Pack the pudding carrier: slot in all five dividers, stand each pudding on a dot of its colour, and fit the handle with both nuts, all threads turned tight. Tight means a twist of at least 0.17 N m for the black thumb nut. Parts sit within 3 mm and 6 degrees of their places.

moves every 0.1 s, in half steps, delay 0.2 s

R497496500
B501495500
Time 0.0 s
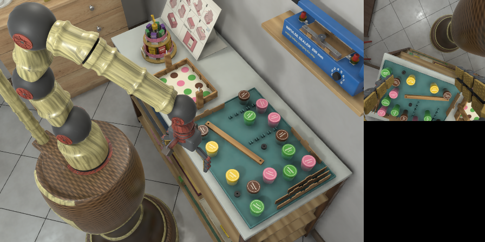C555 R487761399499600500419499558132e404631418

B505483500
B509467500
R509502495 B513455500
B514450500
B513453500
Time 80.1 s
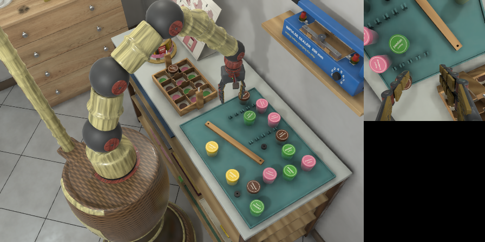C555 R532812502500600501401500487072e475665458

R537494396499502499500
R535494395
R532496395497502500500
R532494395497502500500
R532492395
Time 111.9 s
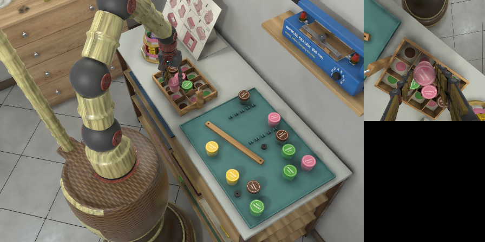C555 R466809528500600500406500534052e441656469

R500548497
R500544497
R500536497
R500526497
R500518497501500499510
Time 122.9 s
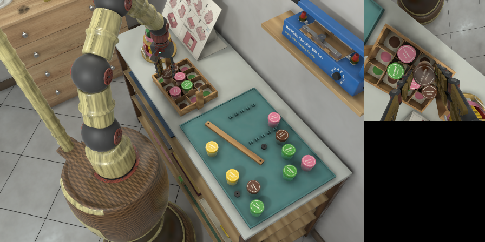C555 R457809542500600500406500534052e437659476

R501544499
R501542499
R500536497
R499526496
R499518496503500500510
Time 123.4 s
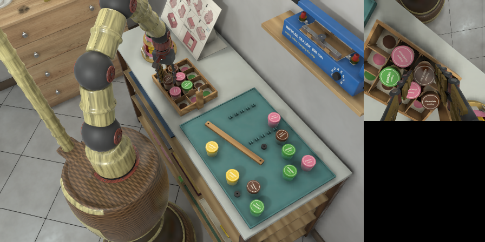C555 R457821542500600499406500534052e439666482

R501506499503500500508
R502500496500500500500
hold
hold
hold
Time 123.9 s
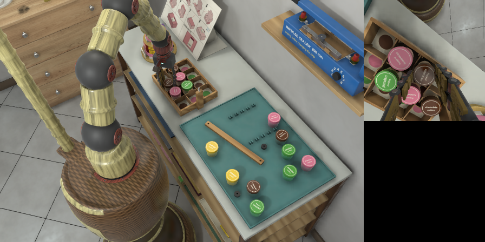C555 R457825541500600500406500534052e440669484

hold
hold
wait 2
R500474497
R502454490500500500512
R509446463
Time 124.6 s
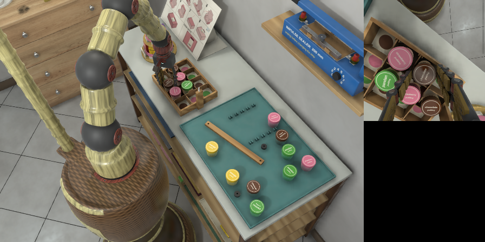C555 R457824541500600500406500534060e439668483

R520458428
R528470405
R534478393500498500500
R535486389
R535492389
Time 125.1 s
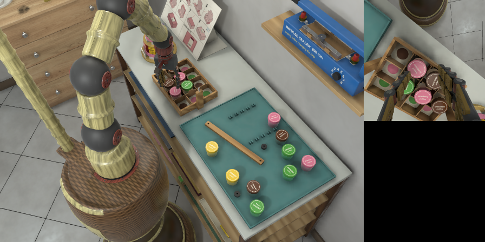C555 R462814526500600500406500534069e440659472

R538494389
R541496389
R544494389
R545496391497498500500
R548496391
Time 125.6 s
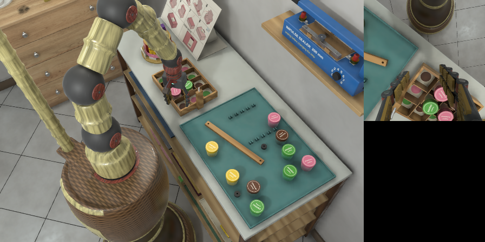C555 R472813498500600501406499533072e445652456

R549496392
R549494392
R551494394
R554496394497498497500
R557496394
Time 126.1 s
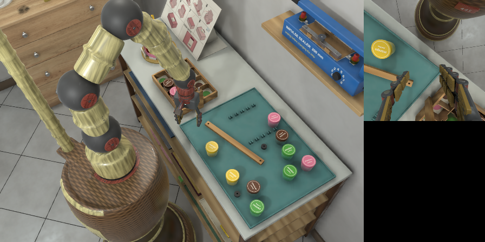C555 R485812471499600501405499532072e450648442

R558494395
R559494397
R562494400
R562496400
R563494401496498498500
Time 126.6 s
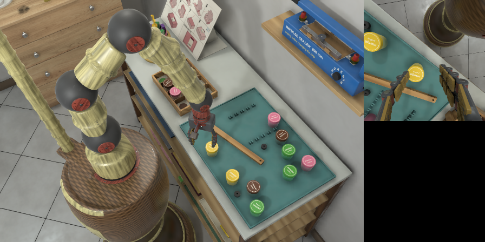C555 R500811445500600501405499531072e457647428

R566494401
R568494403
R568496403
R569494404
R569494407
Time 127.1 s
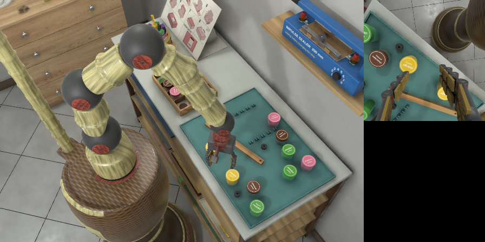C555 R519810417499600501405499530072e467650414

R572494410499498499500
R572494413
R569496418
R561500425
R553508439
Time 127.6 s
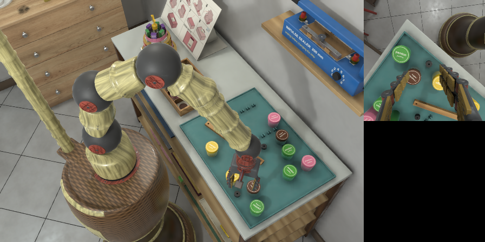C555 R536810396499600502405499530072e475654404

R541516453
R523524472
R513522485
R503512494497498497500
Re516502499
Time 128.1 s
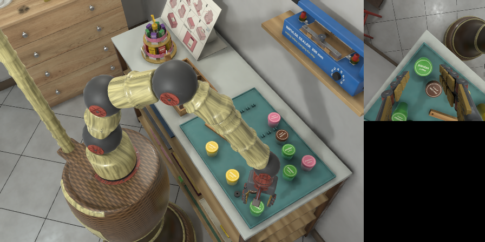C555 R547814384499600501405499530072e484661397

hold
R497498500
R497502500
R497514500
R497528500
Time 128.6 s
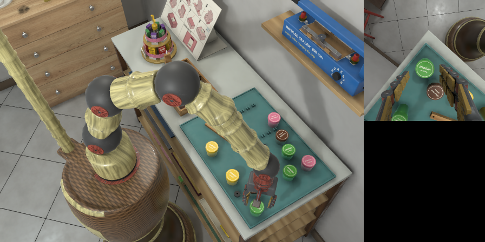C555 R547816384501600500404501529072e486662397

R497536500
R497534500500500500500
R497526500
R497518500
R497508500
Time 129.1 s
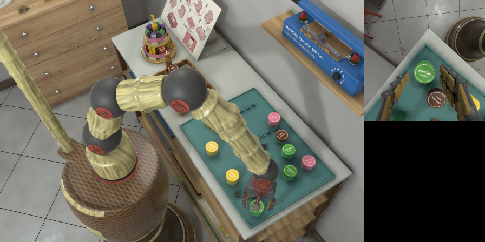C555 R547824384500600500404500529072e490666396

hold
hold
R497496500500500500477
hold
hold
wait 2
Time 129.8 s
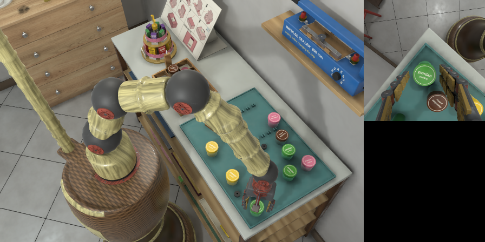C555 R547826384500600500404500529072e491668396

hold
hold
hold
hold
R497496500500500500496
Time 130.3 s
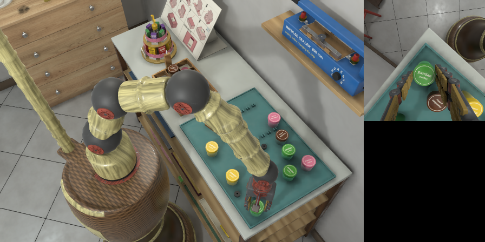C555 R547826384500600500404500529052e491668396

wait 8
R494496500
hold
hold
hold
R497474500
R496448501
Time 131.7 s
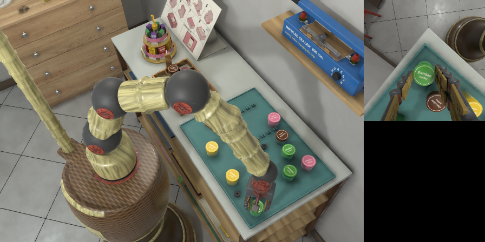C555 R547826384500600500404500529051e491668396

R493422510
R485412522
R473412545
R461424567500498500500
R451446585
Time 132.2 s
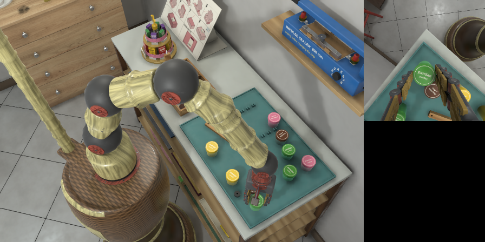C555 R545810387501600500404501529051e480656400

R445464596
R442482599
R442492599503498503500
R441498600
R441498603503498500500
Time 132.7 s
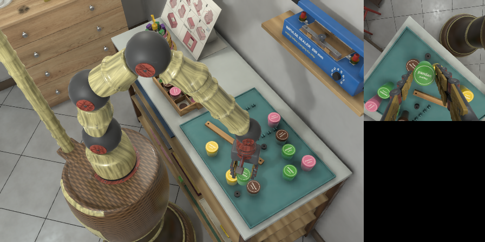C555 R533800408501600499404501528051e468648410

R441498603
R439500602503498500500
R439500602
R439500602
R444500603503498500500
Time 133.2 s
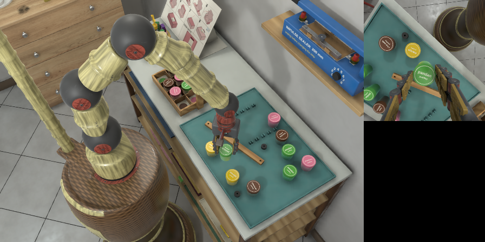C555 R517800436501600499404501527051e458644423

R441500603
R441500603
R441498603503498503500
R442500602
R442500602
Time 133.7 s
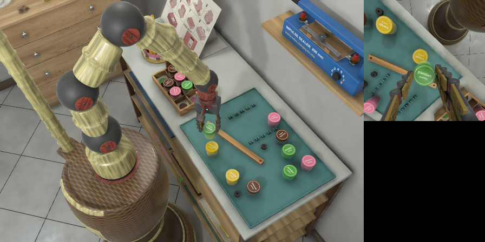C555 R503801460501600499403502526051e452644432

R442500602504498502500
R441500603
R442500602
R444498603
R442500602501498501500
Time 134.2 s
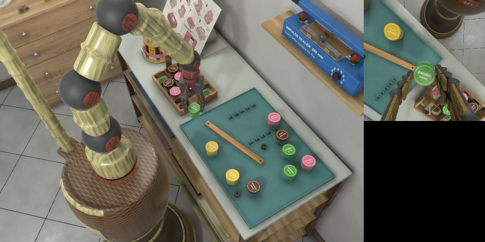C555 R488801486501600499403501525051e447645444

R442500602
R442500602
R444498600504498502500
R444498600
R444500600
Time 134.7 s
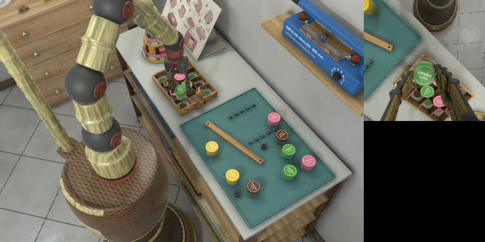C555 R473802513501600499403501524051e442649457

R444500600501498501500
R445500599
R448502593
R454506582
R463512568
